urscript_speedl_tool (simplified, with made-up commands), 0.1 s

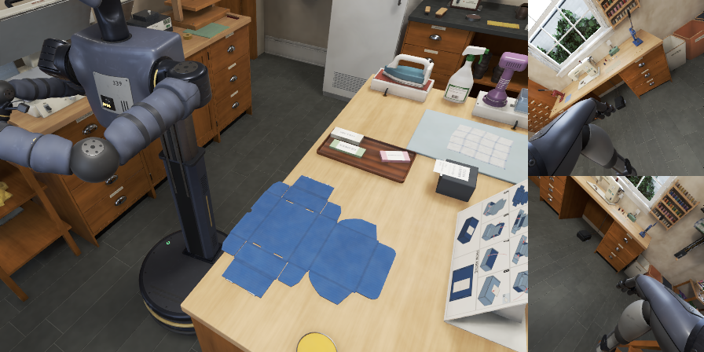R -864 739 896, 0 100 0, -37 0 -93, 96, tips 15 -12 123, 21 106 124, 4 106 125, -13 107 122, -28 104 102. L -706 562 482, 0 100 0, 37 0 93, 96, tips 15 12 123, 21 -106 124, 4 -106 125, -13 -107 122, -28 -104 102. Base. Camera 1799, -1 68 74, 100 1 0

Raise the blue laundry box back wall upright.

right: speedl(in_tool([0.003, 0.006, 0.001, 0.00, 0.00, 0.00]), a=5)
right: rq_move(0)
right: set_thumb([0.000, 0.000, 0.000])
right: set_index([0.000, 0.000, 0.000])
right: set_middle([0.000, 0.000, 0.000])
right: set_ring([0.000, 0.000, 0.000])
right: set_little([0.000, 0.000, 0.000])
left: speedl(in_tool([0.000, 0.000, 0.000, 0.00, 0.00, 0.00]), a=5)
left: rq_move(0)
left: set_thumb([0.000, 0.000, 0.000])
left: set_index([0.000, 0.000, 0.000])
left: set_middle([0.000, 0.000, 0.000])
left: set_ring([0.000, 0.000, 0.000])
left: set_little([0.000, 0.000, 0.000])
set_base([-0.002, 0.000, 0.29])
